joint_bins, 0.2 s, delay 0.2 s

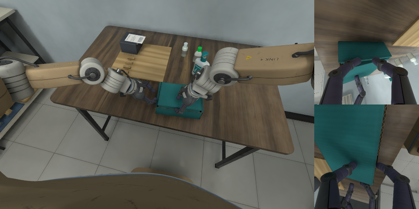R joints 91 0 -124 75 -37 2 -13, 453 -5 85, 18 31 -93, -98 -2 -19, 43, tips 0 -30 146, 0 30 146. L joints 61 35 -86 92 -33 -21 -37, 481 113 81, 42 -49 -77, 89 37 25, 24, tips 0 21 146, 0 -20 147. Torso joints 534. Base. Head 12 57. Camera 88 15 630, 53 11 -84, 20 -98 0

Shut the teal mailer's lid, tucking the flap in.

123 115 121 95 122 161 122 93 128 128 128 128 128 128 128 128 128 128 128 128 128 66 128 128 128 128 128 128 128 128 128 128 128 128
